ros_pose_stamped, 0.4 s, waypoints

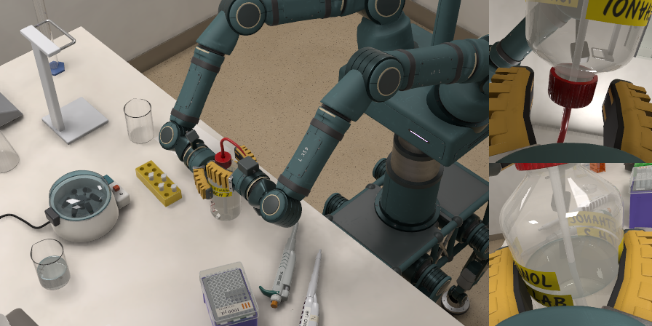R 659 -89 997, 7 100 0, 100 -7 0, 66. L 659 -78 1079, -9 -99 -8, 100 -9 0, 54. Camera 1452 915 2375, -45 -53 -72, -75 66 -2
right_pose: {position: {x: 0.6587, y: -0.0891, z: 0.9966}, orientation: {x: -0.517, y: -0.483, z: -0.518, w: 0.481}}
right_gripper: {position: 0.0662}
left_pose: {position: {x: 0.6595, y: -0.0779, z: 1.0785}, orientation: {x: 0.541, y: 0.497, z: -0.500, w: 0.458}}
left_gripper: {position: 0.0539}

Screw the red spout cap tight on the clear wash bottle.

right_pose: {position: {x: 0.6583, y: -0.0890, z: 0.9975}, orientation: {x: -0.519, y: -0.478, z: -0.521, w: 0.480}}
right_gripper: {position: 0.0616}
left_pose: {position: {x: 0.6495, y: -0.0771, z: 1.0785}, orientation: {x: 0.360, y: 0.642, z: -0.333, w: 0.590}}
left_gripper: {position: 0.0525}
